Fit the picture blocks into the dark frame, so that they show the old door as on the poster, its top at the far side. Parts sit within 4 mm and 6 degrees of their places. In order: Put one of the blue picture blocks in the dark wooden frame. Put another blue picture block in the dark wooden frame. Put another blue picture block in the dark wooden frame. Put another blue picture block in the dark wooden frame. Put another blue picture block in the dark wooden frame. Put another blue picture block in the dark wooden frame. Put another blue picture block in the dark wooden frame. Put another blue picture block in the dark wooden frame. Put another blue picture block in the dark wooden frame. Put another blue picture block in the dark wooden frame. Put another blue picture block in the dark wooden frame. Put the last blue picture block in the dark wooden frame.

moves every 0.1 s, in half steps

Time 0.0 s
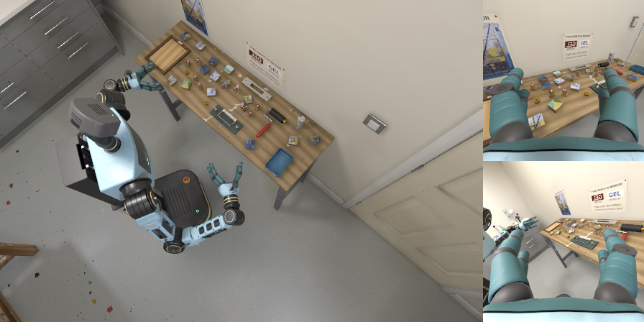C571 R465805350481507598591538515112t519434631i519566631m481566631r481434631e409832275 L371821478594507533533500406112t519566631i519434631m481434631r481566631e301817385

hold
R500494500 L498494500
R500480500e500482500 L498480500e500482500
R498460500e500464500 L498462500e500464500
R498446500e500448500 L500446500e500448500
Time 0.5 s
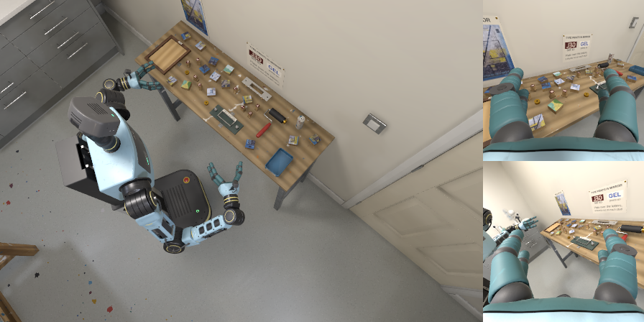C571 R465802350481507598591538515112t519434631i519566631m481566631r481434631e409830275 L371818478594507533533500406112t519566631i519434631m481434631r481566631e301815385

R498444500e498442500 L500444500e500444500
R498454500e498448500 L500454500e502450500
hold
R500486500 L498488502
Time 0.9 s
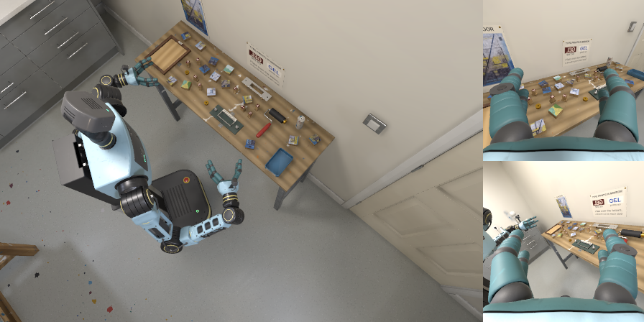C571 R465795349481507598591538515112t519434631i519566631m481566631r481434631e409822275 L371811477594507533533500406112t519566631i519434631m481434631r481566631e301807385

hold
hold
L500498500
hold
